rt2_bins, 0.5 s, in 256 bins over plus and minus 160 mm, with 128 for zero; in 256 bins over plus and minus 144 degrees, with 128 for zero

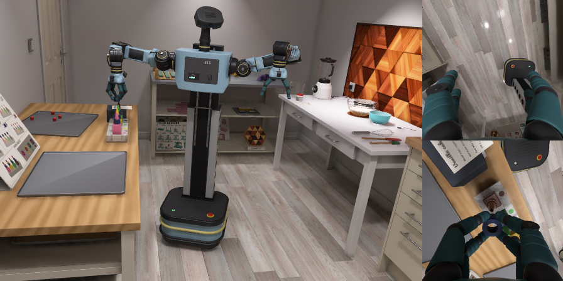R 352 -409 1013, 0 0 -100, 19 98 0, 6, tips 19 -11 130, 19 11 130, -19 12 130, -19 -13 130. L 388 419 1123, 0 0 -100, 0 -100 0, 112, tips 19 66 131, 19 -66 131, -19 -66 131, -19 66 131. Base. Camera 2173 337 1482, -94 -11 -33, -15 99 7

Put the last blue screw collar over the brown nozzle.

0 112 130 118 128 128 128 255 128 128 128 128 128 128 128 128 128 128 128 128 128 128 128 128 128 128 0 128 128 128 128 128 128 128 128 128 128 128 128 128 128 128
